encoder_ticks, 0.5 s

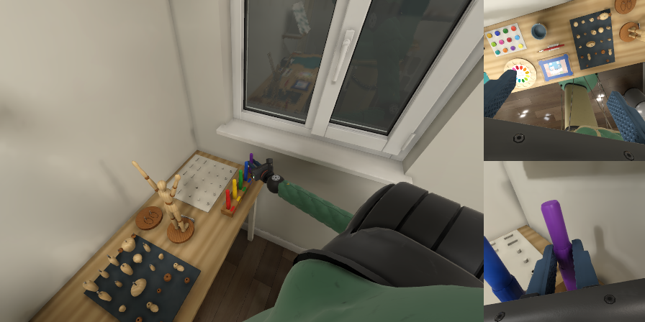R joints -11 40 -4 97 -54 -12 94, 724 -562 889, 99 -9 -14, -9 -100 0, 20. L joints 144 61 -115 120 123 -99 56, 562 309 1551, 0 0 -100, 0 -100 0, 110. Torso joints 888. Base. Head -37 43. Camera 125 -49 1652, 58 -43 -69, -60 -80 0
1920,2500,2004,3152,1437,1906,3113,20,3689,2740,744,3412,3449,927,2685,110,888,0,0,2048,1631,2543

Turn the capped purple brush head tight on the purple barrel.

1931,2496,1973,3168,1463,1783,3092,35,3689,2740,745,3413,3449,926,2686,110,889,0,0,2048,1631,2543
